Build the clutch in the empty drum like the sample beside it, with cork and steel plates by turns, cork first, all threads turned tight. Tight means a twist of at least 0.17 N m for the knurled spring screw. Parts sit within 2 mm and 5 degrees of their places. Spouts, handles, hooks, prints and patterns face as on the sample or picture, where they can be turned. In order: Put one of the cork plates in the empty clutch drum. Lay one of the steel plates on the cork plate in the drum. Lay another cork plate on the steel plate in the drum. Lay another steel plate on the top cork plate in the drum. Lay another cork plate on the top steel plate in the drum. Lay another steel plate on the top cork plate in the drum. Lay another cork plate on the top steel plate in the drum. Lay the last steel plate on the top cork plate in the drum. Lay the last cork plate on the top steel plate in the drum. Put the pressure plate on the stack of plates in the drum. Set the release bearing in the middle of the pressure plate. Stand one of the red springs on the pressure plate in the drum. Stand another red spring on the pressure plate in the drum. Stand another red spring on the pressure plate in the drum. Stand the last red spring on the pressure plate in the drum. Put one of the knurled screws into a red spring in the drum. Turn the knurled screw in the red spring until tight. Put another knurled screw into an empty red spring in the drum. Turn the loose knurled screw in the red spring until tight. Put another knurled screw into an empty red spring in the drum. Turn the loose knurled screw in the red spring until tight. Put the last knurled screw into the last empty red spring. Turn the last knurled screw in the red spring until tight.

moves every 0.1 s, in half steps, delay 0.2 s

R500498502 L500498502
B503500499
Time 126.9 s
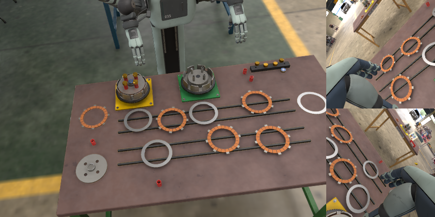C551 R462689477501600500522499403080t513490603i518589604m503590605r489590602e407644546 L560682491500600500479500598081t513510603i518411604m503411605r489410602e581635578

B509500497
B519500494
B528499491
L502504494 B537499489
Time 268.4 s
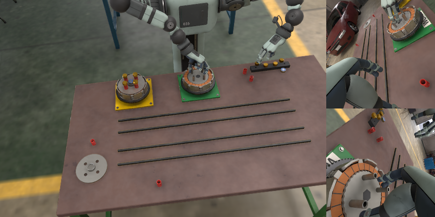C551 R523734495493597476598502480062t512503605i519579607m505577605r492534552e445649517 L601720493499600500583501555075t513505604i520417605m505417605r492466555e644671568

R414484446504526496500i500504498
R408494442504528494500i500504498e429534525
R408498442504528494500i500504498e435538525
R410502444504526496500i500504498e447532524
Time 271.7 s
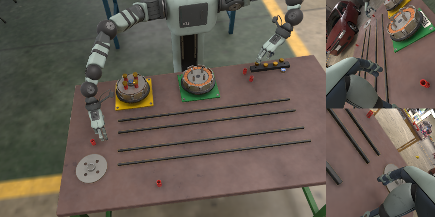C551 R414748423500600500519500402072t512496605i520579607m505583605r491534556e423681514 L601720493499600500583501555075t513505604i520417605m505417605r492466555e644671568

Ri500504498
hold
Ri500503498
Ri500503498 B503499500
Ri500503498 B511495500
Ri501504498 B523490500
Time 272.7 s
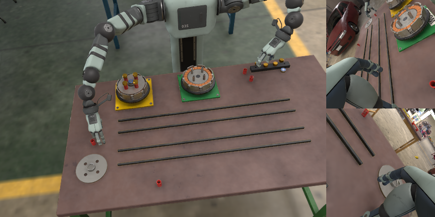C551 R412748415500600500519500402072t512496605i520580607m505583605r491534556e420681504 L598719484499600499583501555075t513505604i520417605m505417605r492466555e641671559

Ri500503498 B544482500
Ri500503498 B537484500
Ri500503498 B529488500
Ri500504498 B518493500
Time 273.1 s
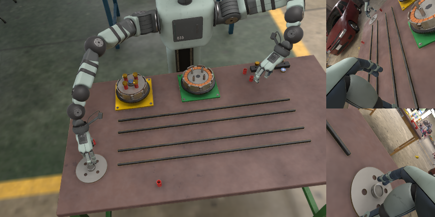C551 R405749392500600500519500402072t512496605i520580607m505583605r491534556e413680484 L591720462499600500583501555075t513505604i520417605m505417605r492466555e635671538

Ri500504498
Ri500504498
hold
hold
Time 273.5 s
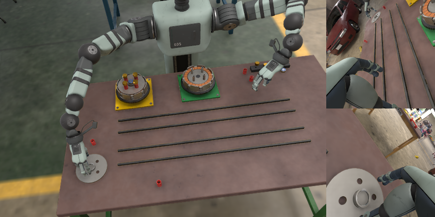C551 R402749383500600500519500402072t512496605i519580607m505583605r491534556e410680475 L588720453499600500583501555075t513505604i520417605m505417605r492466555e632671530

hold
hold
hold
hold
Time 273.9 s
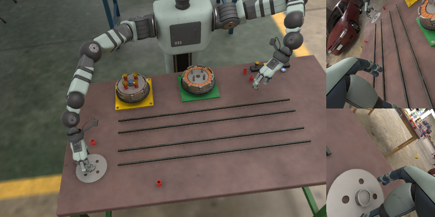C551 R403748385500600500519500402072t512496605i519580607m505582605r491534556e411680475 L589720454499600499583501555075t513505604i520417605m505417605r492466555e632671530

hold
hold
R502520500t500501499i501505498m500497500
R506540498500500498500t500505499i501502498m500494500
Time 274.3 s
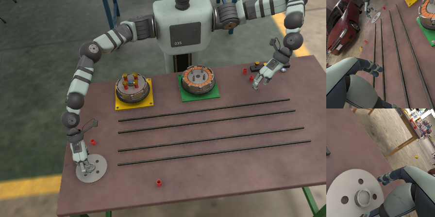C551 R403748385500600500519500402072t512496605i519580607m505583605r491534556e411680475 L589720454499600499583501555075t513505604i520417605m505417605r492466555e632671530

R504542498t500508500i500498499m500491500
R502532500t500509500i500494499m500490500
R500516504t500506500i500492499m500495500
R500504504t500505500i500491499m500495500
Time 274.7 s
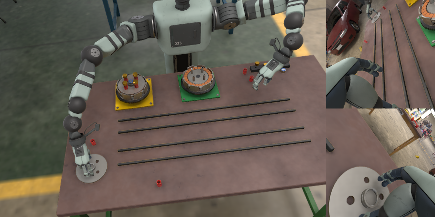C551 R403755384501600500519500402065t513501604i520580606m505577605r491534556e411684474 L589720454499600500583501555075t513505604i520417605m505417605r492466555e632671530

Rt500505500i500497500m500496500
Ri500496500
Rt500504500
Rt501509499i500493499m500495499r500500497
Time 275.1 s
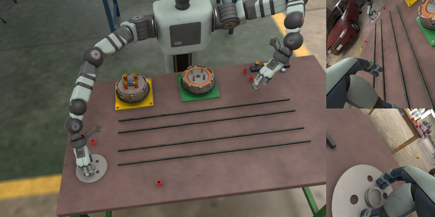C551 R403757384501600500519500402049t513508604i520571605m505570605r491534556e412686474 L589720454499600499583501555075t513505604i520417605m505417605r492466555e632671530

Rt501514498i500492499m500492499
Rt501515498i499491500m500492499
Rt500513498i499492500m500492499r500500498
Rt500511498i500493499m500493499r500500498
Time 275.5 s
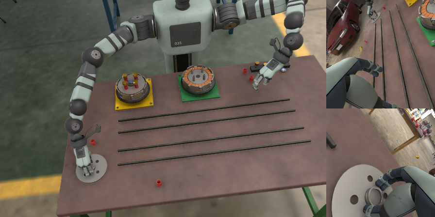C551 R403757384501600500519500402035t513517604i520565605m505565604r491534553e412686474 L589720454499600500583501555075t513505604i520417605m505417605r492466555e632671530

Rt500512498i500492499m500492499r500500498
Rt501513497r500500498
Rt501514497i499493499m500492498r500500498
Rr500501498
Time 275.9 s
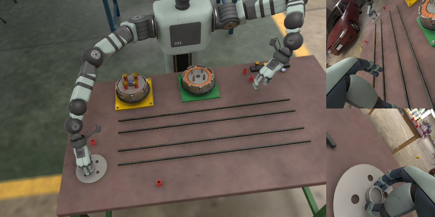C551 R403757384501600500519500402028t513520604i520560605m505561605r491534551e412686474 L589720454499600500583501555075t513505604i520417605m505417605r492466555e632671530

R500498504
R500484504
R504464504500498500500r500501498
R517444513498494500500
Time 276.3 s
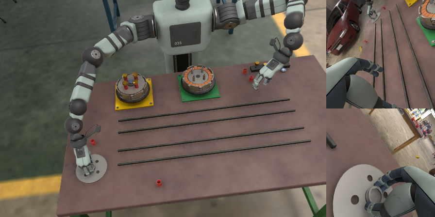C551 R403757384501600500519500402028t513520604i520560605m506561605r491535549e411686474 L589720454499600500583501555075t513505604i520417605m505417605r492466555e632671530

R535436526498488500500
R554438540500480500500
R570446551500476500500
R578454555500472500500
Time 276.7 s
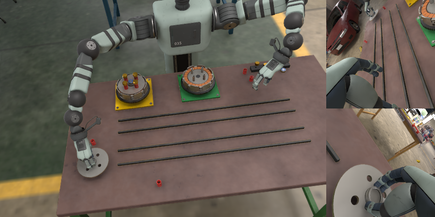C551 R408746387501600499526499403027t513520604i520559605m506561605r491536547e409678478 L589720454499600500583501555075t513505604i520417605m505417605r492466555e632671530

R582460558500470500500e483472531
R584466558502470500500
R584470560502470498500
R586474560500470498500
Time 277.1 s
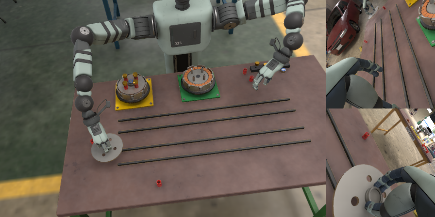C551 R425737399500600499545499411027t513520604i520559605m506561605r491536547e404668487 L589720454499600500583501555075t513505604i520417605m505417605r492466555e632671530

R586476560500470500500
R583476562500470500500
R583478562500470500500
R586480560500470500500
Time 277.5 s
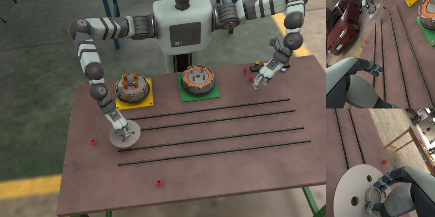C551 R444732412500600500564500423027t513520604i520559605m506561605r491536547e402664492 L589720454499600500583501555075t513505604i520417605m505417605r492466555e632671530

R586482560500470498500e510488496
R586484560502470498500e510490492
R584486560502470500500
R586486560500468500500
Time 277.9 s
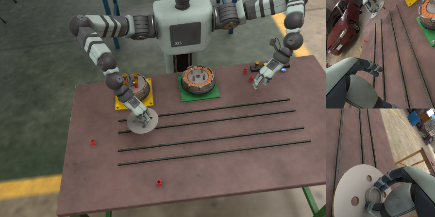C551 R462728425500600500580499440027t513520604i520559605m506561605r491536547e403660494 L589720454499600500583501555075t513505604i520417605m505417605r492466555e632671530

R585486562500468498500
R585488562500470498500
R583490562500470500500
R585492562500470500500
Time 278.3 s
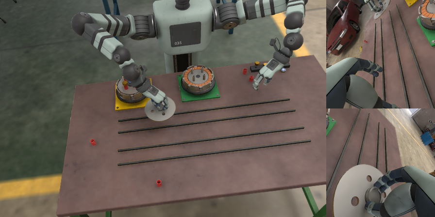C551 R481726438500600500592500460027t513520604i520559605m506561605r491536547e407656491 L589720454499600500583501555075t513505604i520417605m505417605r492466555e632671530

R585492562500470500500
R584494560500470498500
R582496560500470498500e553490468
R574500555500472500500e555494468
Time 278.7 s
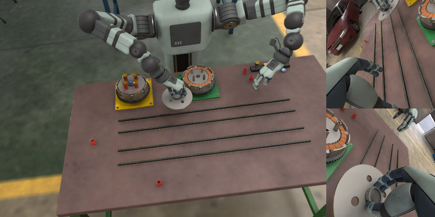C551 R500725451500600500598500482027t513520604i520559605m506561605r491536547e417651486 L589720454499600500583501555075t513505604i520417605m505417605r492466555e632671530

R564502547500476500500
R548506536500482498500
R533508525500488498500
R515506515
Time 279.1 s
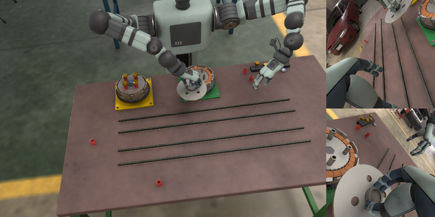C551 R516725462500600500600500502027t513520604i520559605m506561605r491536547e428648480 L589720454499600500583501555075t513505604i520417605m505417605r492466555e632671530

R504500506500498500500
R498498502t502514496m499492498
hold
hold
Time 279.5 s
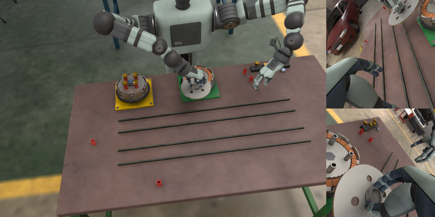C551 R519727465500600500600500506027t513520604i520559605m506561605r491536547e433648478 L589720454499600500583501555075t513505604i520417605m505417605r492466555e632671530

hold
R496498500
R494498500
hold
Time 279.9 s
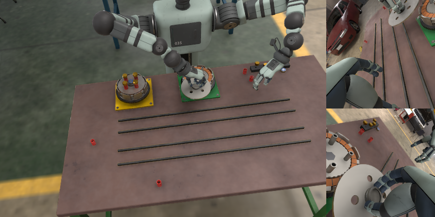C551 R519727465500600500600500506027t514520604i520559605m505560605r491536547e433648478 L589720454499600500583501555075t513505604i520417605m505417605r492466555e632671530

hold
hold
Rt500513497 B496501500
B485504501
B470508501
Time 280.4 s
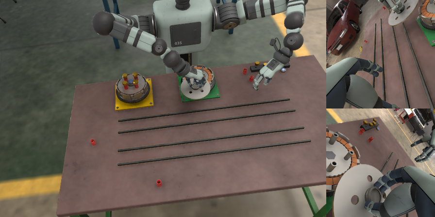C551 R519727464500600500600500506027t514520604i520559605m505560605r491536547e432648478 L589720454499600500583501555075t513505604i520417605m505417605r492466555e632671530

B457512501
B450514502
B451513502
Rt499514497 B458511501
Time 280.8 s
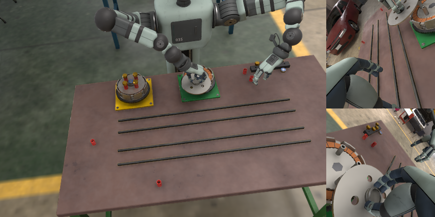C551 R521727475500600501600500506027t514520604i520559605m505560605r491536547e435648490 L591720465499600500583501555075t513505604i520417605m505417605r492466555e635671542

B471508501
B488503501
hold
hold
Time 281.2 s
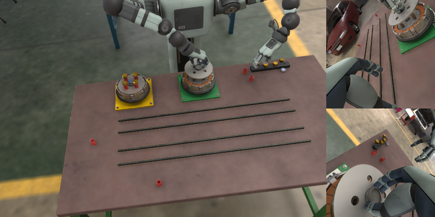C551 R525726496500600500600501507027t513520604i520559605m505561605r491536547e438649508 L595719486499600499583501556075t513505604i520417605m505417605r492466555e638670561

hold
hold
hold
hold
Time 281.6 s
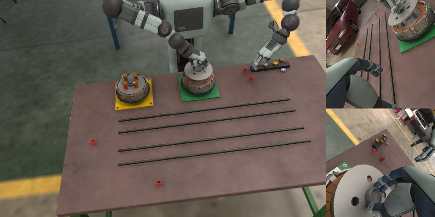C551 R524727494500600501600500507027t513520604i520559605m505561605r491536547e438649508 L595720484499600500583501556075t513505604i520417605m505417605r492466555e638670561

hold
hold
hold
R496502504496502500500
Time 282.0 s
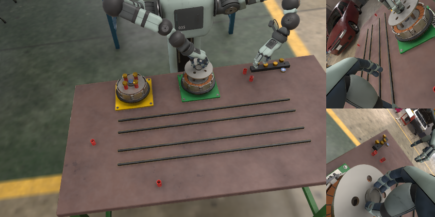C551 R525727495500600500600500507027t513520604i520559605m505561605r491536547e438648508 L595720485499600499583501556075t513505604i520417605m505417605r492466555e638671561

R496506504492504498500
R494508502492506498500
R494508500492506498500
R496510500494504500500
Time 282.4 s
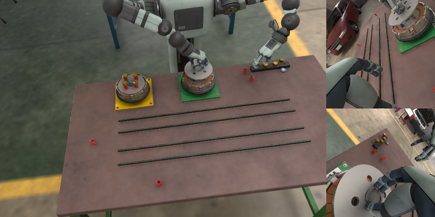C551 R525728495500600498600500505027t513520604i520559605m505561605r491536547e438648508 L595720485499600500583501556075t513505604i520417605m505417605r492466555e638671561

R498510500496502500500
R498510502
R498508504
R498508504
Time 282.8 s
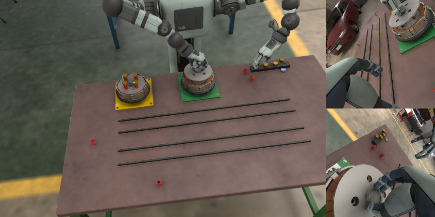C551 R524730494501600493600500502027t513520604i520559605m505561605r491536547e438649508 L595720485499600500583501556075t513505604i520417605m505417605r492466555e638671561

R498508502
R498508502
R498508502
R498510502
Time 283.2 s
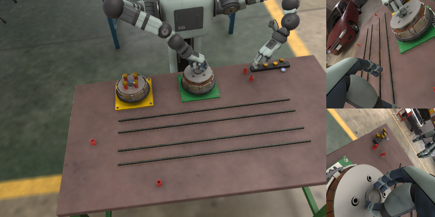C551 R524733494501600493600499502027t513520604i520559605m505561605r491536547e439650507 L595720485499600500583501556075t513505604i520417605m505417605r492466555e638671561

R498510502
R498508502
R498508502
R498508502
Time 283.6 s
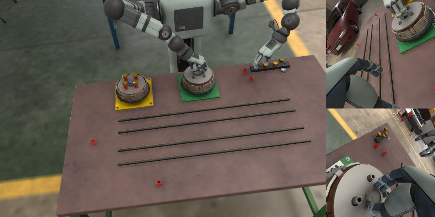C551 R524735494501600493600499502027t513520604i520559605m505561605r491536547e439651506 L595720485499600500583501556075t513505604i520417605m505417605r492466555e638671561

R498508502
R498508502
R498506502
R498502504
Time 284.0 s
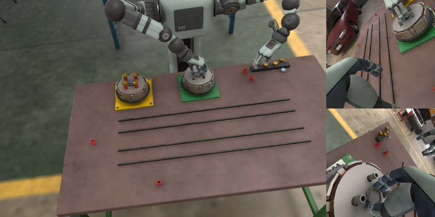C551 R524737494501600493600500502027t513520604i520559605m505561605r491536547e440652505 L595720485499600500583501556075t513505604i520417605m505417605r492466555e638671561

hold
R498498502
hold
R498500502t501508498i499497499m501496498 L506498508500502500500t500496500i500503500m500503500
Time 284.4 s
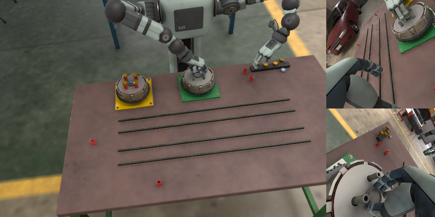C551 R524739495501600493600499502027t513520604i520559605m505561605r491536547e440653504 L595720485499600500583501556075t513505604i520417605m505417605r492466555e638671561

Rt500501500i500499500m500499500 L523498519500508500500t500492500i500507500m500507500
Rt500499500i500501500m500501500 L543502530500512500500t500490500i500510500m500510500e509524514
L558512539500516500500t500489500i500510500m500511500e511532516
R498498502t500499500i500501500m500501500 L568520545500520498500t500489500i500510500m500511500e509530516
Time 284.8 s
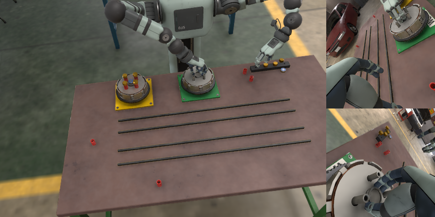C551 R524739494501600493600499502029t513519605i520560605m505562605r491536547e440653504 L599720488499600500585501553064t513499604i520423605m505422605r492466555e638672563

R498492502i500501500m500501500 L576528549500522498500t500498500i500501500m500501500
R498480502t500496500i500504500m500504500 L578534551500522498500t500491499i500504499m500504499r500500499
R498462502t500495500i500504500m500504500r500499504 L578542551500522498500t499499500i500503500m500503500r500500501
R488448495498504500500r500498505 L574550549500522498500t500496500i500505500m500505500r500500501
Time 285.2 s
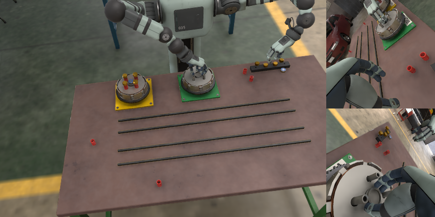C551 R524738495501600493600499502032t513518605i520561605m505563605r491536547e440652505 L615725497499600499592501540046t513490604i520431605m505431605r492466555e641679567

R465442480500512500500m501500500r500498506 L568558545500520498500t500495500m500502500r501500500
R441448465500520498500i500501500m500499500r500499505 L558562539500518498500t501485497i500507499m500506498r500500498e496478496
R422460455500528498500m500499500 L543564530500514498500t499500500i500501500m500501500r500500499e494474492
R412472448502530500500 L527558519500508498500t500504501e496484490
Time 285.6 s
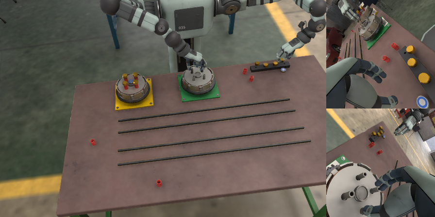C551 R520727492500600493600499496039t513513605i520565605m505566605r491534553e435648510 L631737507499600499597501525034t513483604i520436605m505436605r492466555e641681568

R410480446502532500500e438520535 L513550513500504498500r500500501e498498492
R412484446502532500500 L504536506
R410486446500532500500 L500516504t500501500
R410488448500532500500
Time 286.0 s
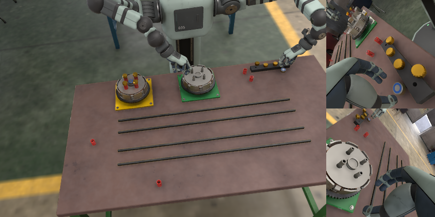C551 R501721480500600494596498473040t513513605i520565605m505565605r491534555e420650519 L636749510500600500598500519034t513484605i520437605m505437605r492466555e641678567

R406490446502532498500
R406492446502532498500
R410494446500532500500 L496498502
R410496446500532500500r500500501
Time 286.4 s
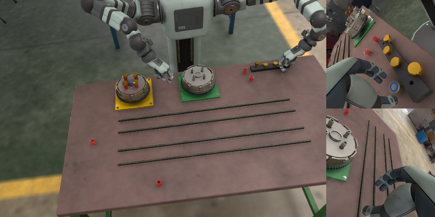C551 R479718466500600496586498448040t513513605i520565605m505565605r491534555e409655528 L636750510500600499598500520035t513484605i520437605m505437605r492466555e641679567

R408496444500532500500
R410496446500532500500
R410496446500534500500e494512496
R408498446502534500500
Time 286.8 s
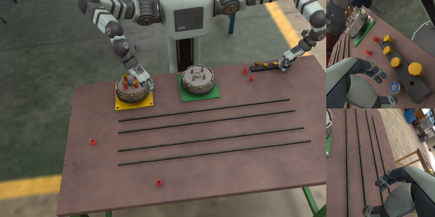C551 R459718454500600496571498429040t513513605i520565605m505565605r491534556e405658531 L636750510500600500598500520035t513484605i520437605m505437605r492466555e641679567

R408500446502532500500
R408500446500532500500
R412500446500532500500
R410500446500532500500
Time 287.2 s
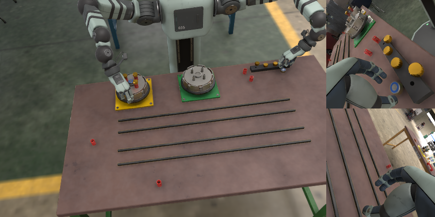C551 R442717443500600498553498415040t513513605i520565605m505565605r491534556e405660529 L636750510500600500598500520035t513484605i520437605m505437605r492466555e641679567

R410502446500532500500
R408502446500532500500
R410504446500532500500
R414506450500530500500
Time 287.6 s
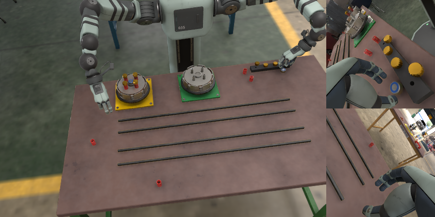C551 R422718431500600499531499405040t513513605i520565605m505565605r491534556e408660524 L636750510500600500598500520035t513484605i520437605m505437605r492466555e641679567

R424506455500528500500
R438508463500524500500
R453514474500516500500
R471514485500510502500
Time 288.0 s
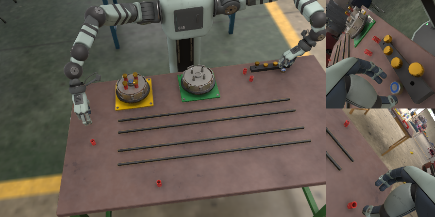C551 R405720420500600500510500401040t513513605i520565605m505565605r491534556e415663514 L636750510500600500598500520035t513484605i520437605m505437605r492466555e641679567

R486506493
R498498502498502500500
R500498504
hold
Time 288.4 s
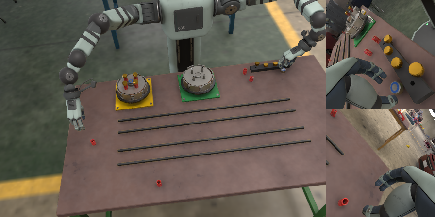C551 R400722416500600500504500400040t513513605i520565605m505565605r491534556e418668508 L636750510500600500598500520035t513484605i520437605m505437605r492466555e641679567

hold
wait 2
R500500504 L498498504
hold
hold
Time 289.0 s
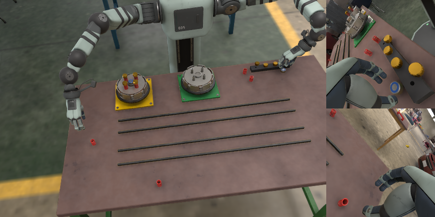C551 R400722416500600500504500400040t513513605i520565605m505565605r491534556e418668508 L636750510500600500598500520035t513484605i520437605m505437605r492466555e641679567

hold
L492518502
L486536503
L488538503
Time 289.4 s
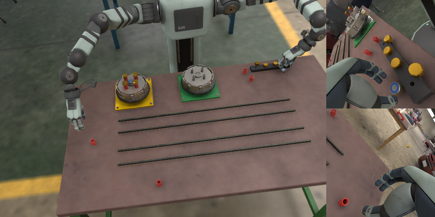C551 R400722416500600499504499400040t513513605i520565605m505565605r491534556e418668509 L636751510500600499598500520035t513484605i520437605m505437605r492466555e641679567

L496530504
L498516502500500500500
hold
hold
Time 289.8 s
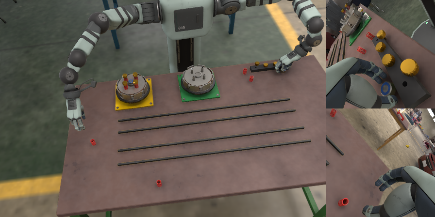C551 R400722416500600499504499400040t513513605i520565605m505565605r491534556e418668509 L634759511500600500598500520035t513484605i520437605m505437605r492466555e641683567

hold
L500498504t500498500i500501500m500501500
Lt500495500i500504500m500504500
Lt500495500
Lt500495500i500504500m500504500
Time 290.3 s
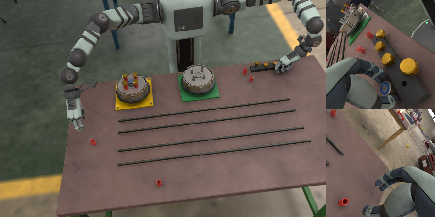C551 R400722416500600500504499400040t513513605i520565605m505565605r491534556e418668509 L634759510500600500598500519033t513483605i520438605m505438605r492466555e641683567

Lt500496500i500504500m500504500
Lt500496500i500504500m500504500
Lt499496500i500504500m500504500
Lt499501500m501500500
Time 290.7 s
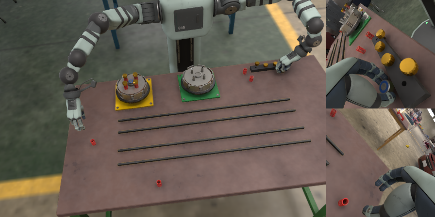C551 R400722416500600499504499400040t513513605i520565605m505565605r491534556e418668509 L634759510500600500598500520022t513478605i520443605m505443605r492466555e641683567

Lt500495498i500501499m500501499
Lt501490497i499503499m500504498r500500498
Lt502486496i499505499m499506498
Lt501488497r500500497
